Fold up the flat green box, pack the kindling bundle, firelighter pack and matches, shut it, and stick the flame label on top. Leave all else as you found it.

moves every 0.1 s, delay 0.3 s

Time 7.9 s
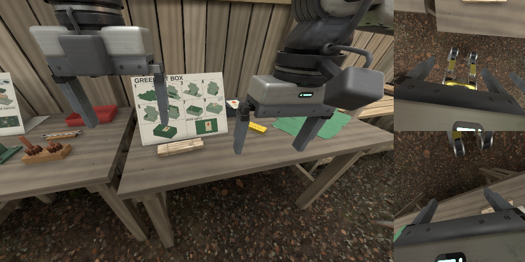C536 R534546297500600500400500493110e604504282 L471532298500600500600500507110e405490271 E496536

hold
B500500498
B500500493
B500500485
B500500477
B500500470
B500500464
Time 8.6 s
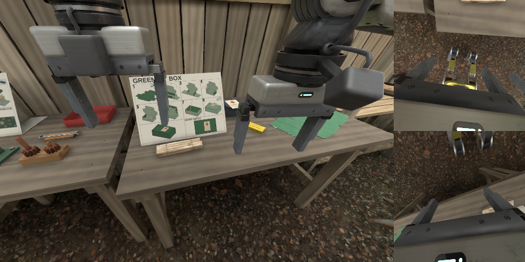C536 R534546297500600500400500493110e603504283 L471532298500600500600500507110e405490270 E496536

L501500500 B500500458
R501500500 B500500451
B500500445
B500500440
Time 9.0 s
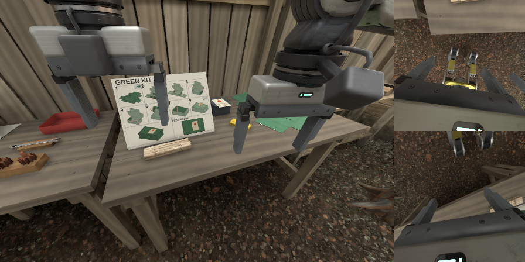C536 R534546297500600500400500493110e604504282 L471532298500600500600500507110e406490271 E496536

B500500436
B500500431
B500500427
B500500424
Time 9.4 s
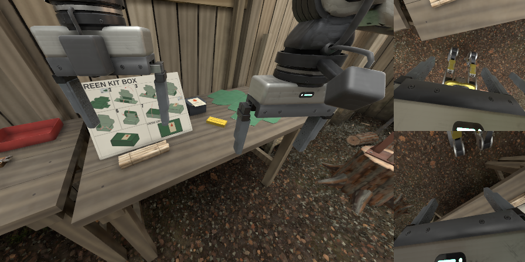C536 R535546297500600500400500493110e604504281 L472532298500600500600500507110e406490271 E496536

B500500422
R500500499 B500500420
B500500419
B500500419
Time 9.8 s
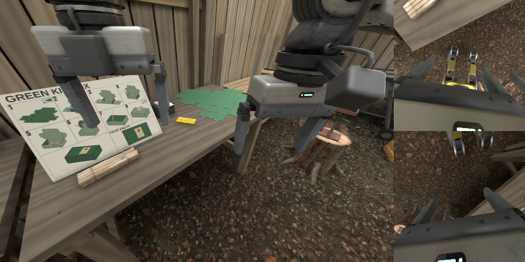C536 R535546297500600500400500493110e604504281 L472532298500600500600500507110e406490271 E496536

B500500419
B500500420
B500500421
B500500423
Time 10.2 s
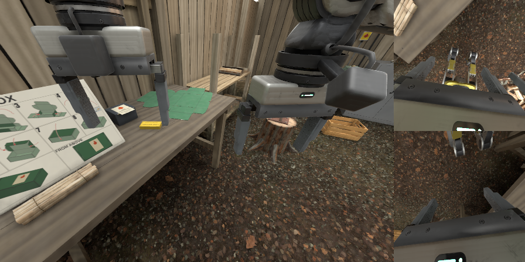C536 R535546296500600500400500493110e602504285 L472532298500600500600500507110e404490268 E496536

B500500426
B500500430
B500500434
B500500439
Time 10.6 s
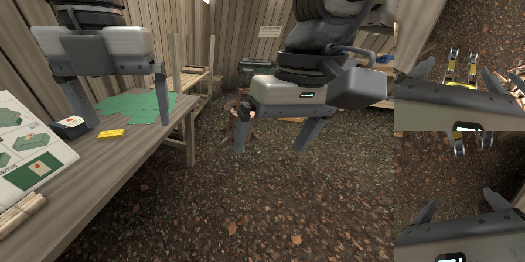C536 R535546296500600500400500493110e602504284 L472532298500600500600500507110e404490268 E496536

B500500444
B500500449
B500500455
B500500462
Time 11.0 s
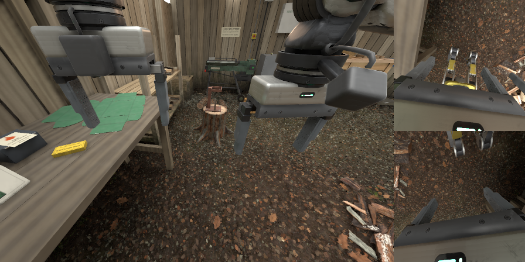C536 R535546296500600500400500493110e604504281 L472532298500600500600500507110e406490271 E496536

B500500468
B500500475
R499500501 B500500483
L499500500 B500500490
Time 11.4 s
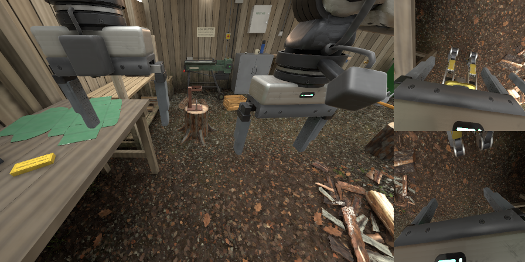C536 R535546296500600500400500493110e604504281 L472532298500600500600500507110e406490271 E496536

hold
B504500499
B510500499
B516500498
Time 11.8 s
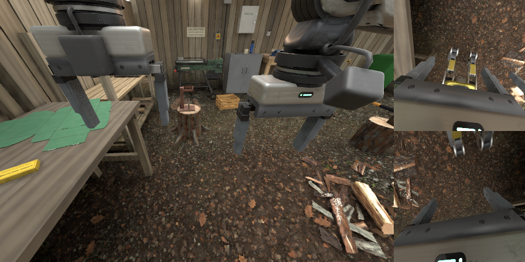C536 R534546297500600500400500493110e604504282 L471532298500600500600500507110e406490271 E496536

B522500497
B527500496
B533500495
B538500495
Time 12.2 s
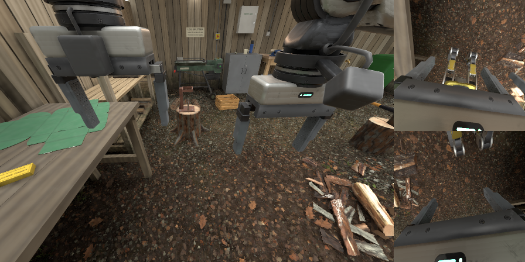C536 R534546297500600500400500493110e604504282 L471532298500600500600500507110e406490271 E496536

B543500494
B548499493
B552499492
B556500492
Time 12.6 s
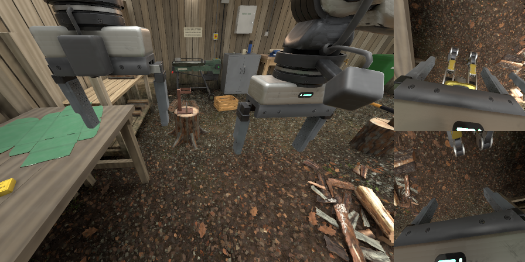C536 R534546297500600500400500493110e604504282 L471532298500600500600500507110e406490271 E496536

B559500492
B562499491
B565499490
B568500490
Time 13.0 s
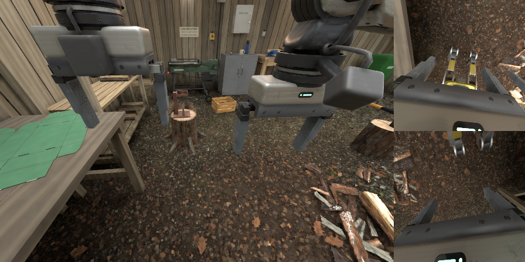C536 R534546297500600500400500493110e604504282 L471532298500600500600500507110e406490271 E496536

B569500490
B570499490
B571499490
B572499490
